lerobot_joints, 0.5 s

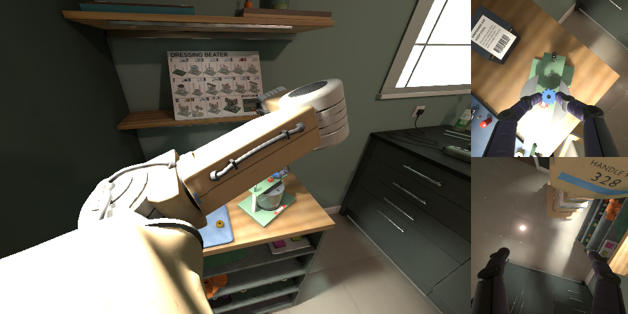R joints 170 19 -118 104 -84 71 68, 256 -203 426, 0 0 -100, 0 100 0, 126, tips 0 -74 146, 0 74 147. L joints 111 -11 106 91 67 6 -55, 466 479 161, 27 14 -95, 46 -89 -1, 18, tips 0 17 146, 0 -18 147. Torso joints 535. Base. Head 61 31. Camera 63 79 567, 42 75 -52, 87 -49 0
{"right_j1.pos": 170.0, "right_j2.pos": 18.9, "right_j3.pos": -118.2, "right_j4.pos": 103.6, "right_j5.pos": -84.1, "right_j6.pos": 71.5, "right_j7.pos": 68.1, "right_grip.pos": 100, "right_thumb_x.pos": 0.0, "right_thumb_y.pos": -74.4, "right_thumb_z.pos": 146.1, "right_index_x.pos": 0.0, "right_index_y.pos": 73.7, "right_index_z.pos": 146.7, "left_j1.pos": 111.3, "left_j2.pos": -10.7, "left_j3.pos": 106.0, "left_j4.pos": 91.0, "left_j5.pos": 66.6, "left_j6.pos": 5.8, "left_j7.pos": -54.9, "left_grip.pos": 14, "left_thumb_x.pos": 0.0, "left_thumb_y.pos": 16.7, "left_thumb_z.pos": 146.4, "left_index_x.pos": 0.0, "left_index_y.pos": -18.1, "left_index_z.pos": 146.9, "t1.pos": 534.7, "forward.pos": 0.0, "left.pos": 0.0, "turn_left.pos": 0.0, "pan.pos": 60.7, "tilt.pos": 31.1}

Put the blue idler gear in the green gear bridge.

{"right_j1.pos": 170.0, "right_j2.pos": 18.9, "right_j3.pos": -118.2, "right_j4.pos": 103.6, "right_j5.pos": -84.1, "right_j6.pos": 71.5, "right_j7.pos": 68.1, "right_grip.pos": 100, "right_thumb_x.pos": 0.0, "right_thumb_y.pos": -74.4, "right_thumb_z.pos": 146.1, "right_index_x.pos": 0.0, "right_index_y.pos": 73.6, "right_index_z.pos": 146.8, "left_j1.pos": 110.3, "left_j2.pos": -9.2, "left_j3.pos": 106.5, "left_j4.pos": 89.3, "left_j5.pos": 66.3, "left_j6.pos": 5.3, "left_j7.pos": -54.7, "left_grip.pos": 3, "left_thumb_x.pos": 0.0, "left_thumb_y.pos": 12.0, "left_thumb_z.pos": 144.9, "left_index_x.pos": 0.0, "left_index_y.pos": -10.4, "left_index_z.pos": 144.3, "t1.pos": 534.7, "forward.pos": 0.1, "left.pos": -0.1, "turn_left.pos": 0.0, "pan.pos": 60.8, "tilt.pos": 30.9}
